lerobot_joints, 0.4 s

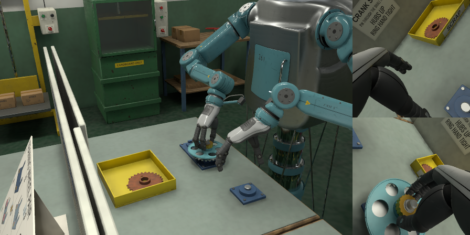R joints 57 19 -89 110 18 -76 69, 394 27 74, 0 1 -100, 90 43 1, 38, tips 13 20 124, 22 73 125, 3 73 125. L joints 12 54 -17 127 40 -72 26, 424 281 141, 0 1 -100, -97 26 0, 96, tips 15 12 123, 21 -103 125, 4 -106 126. Torso joints 359. Base. Camera 880 951 624, -34 -85 -39, -92 39 -3
{"right_j1.pos": 57.1, "right_j2.pos": 19.0, "right_j3.pos": -88.8, "right_j4.pos": 110.4, "right_j5.pos": 18.1, "right_j6.pos": -76.5, "right_j7.pos": 69.0, "right_grip.pos": 40, "right_thumb_x.pos": 13.1, "right_thumb_y.pos": 19.6, "right_thumb_z.pos": 124.3, "right_index_x.pos": 21.8, "right_index_y.pos": 72.9, "right_index_z.pos": 125.5, "right_middle_x.pos": 3.4, "right_middle_y.pos": 72.9, "right_middle_z.pos": 125.2, "left_j1.pos": 12.5, "left_j2.pos": 54.0, "left_j3.pos": -17.1, "left_j4.pos": 126.8, "left_j5.pos": 40.4, "left_j6.pos": -71.5, "left_j7.pos": 25.6, "left_grip.pos": 100, "left_thumb_x.pos": 14.6, "left_thumb_y.pos": 12.4, "left_thumb_z.pos": 122.9, "left_index_x.pos": 20.9, "left_index_y.pos": -102.7, "left_index_z.pos": 125.2, "left_middle_x.pos": 3.7, "left_middle_y.pos": -106.4, "left_middle_z.pos": 125.6, "t1.pos": 359.0, "forward.pos": 0.0, "left.pos": 0.0, "turn_left.pos": 0.0}

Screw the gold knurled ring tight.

{"right_j1.pos": 61.0, "right_j2.pos": 19.9, "right_j3.pos": -86.1, "right_j4.pos": 116.1, "right_j5.pos": 23.2, "right_j6.pos": -81.9, "right_j7.pos": 68.6, "right_grip.pos": 54, "right_thumb_x.pos": 14.3, "right_thumb_y.pos": 9.3, "right_thumb_z.pos": 124.3, "right_index_x.pos": 21.7, "right_index_y.pos": 82.5, "right_index_z.pos": 125.5, "right_middle_x.pos": 3.4, "right_middle_y.pos": 83.3, "right_middle_z.pos": 125.2, "left_j1.pos": 12.4, "left_j2.pos": 53.9, "left_j3.pos": -17.2, "left_j4.pos": 126.7, "left_j5.pos": 40.3, "left_j6.pos": -71.4, "left_j7.pos": 25.6, "left_grip.pos": 100, "left_thumb_x.pos": 14.7, "left_thumb_y.pos": 12.5, "left_thumb_z.pos": 122.9, "left_index_x.pos": 21.0, "left_index_y.pos": -106.2, "left_index_z.pos": 123.8, "left_middle_x.pos": 3.8, "left_middle_y.pos": -106.3, "left_middle_z.pos": 125.6, "t1.pos": 360.0, "forward.pos": 0.1, "left.pos": 0.0, "turn_left.pos": 0.0}
